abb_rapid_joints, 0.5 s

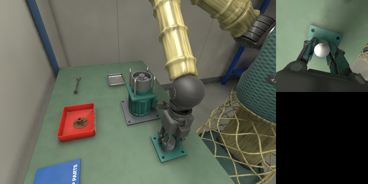R joints 119 24 46 116 -76 -53 -4, 628 -39 798, 0 0 -100, -99 15 0, 41. Torso joints 549. Camera 869 151 1234, -37 -70 -61, -90 43 5
MoveAbsJ [119.4,23.9,46.5,116.3,-75.6,-52.6,-4.4], vmax, fine, tool0;
g_MoveTo 40.9;
Set_torso [549.0];

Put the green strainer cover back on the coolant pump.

MoveAbsJ [122.9,25.5,48.8,116.9,-71.3,-56.1,-6.7], vmax, fine, tool0;
g_MoveTo 31.1;
